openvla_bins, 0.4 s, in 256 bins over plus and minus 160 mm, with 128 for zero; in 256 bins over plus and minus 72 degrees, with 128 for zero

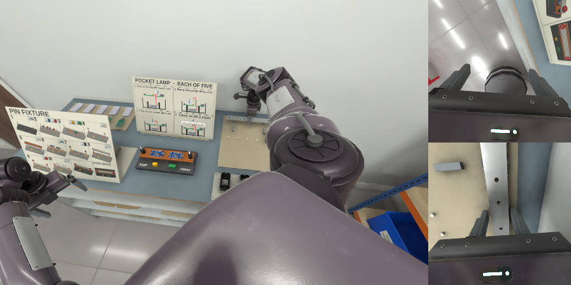R 197 -133 935, 0 62 78, 12 -78 62, 42. L -516 202 570, 0 62 79, 65 -60 47, 110. Base. Head -49 52. Camera 680, 0 -62 -79

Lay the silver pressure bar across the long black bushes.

128 128 128 128 128 128 0 128 128 128 128 128 128 255 128 128 128 128 128
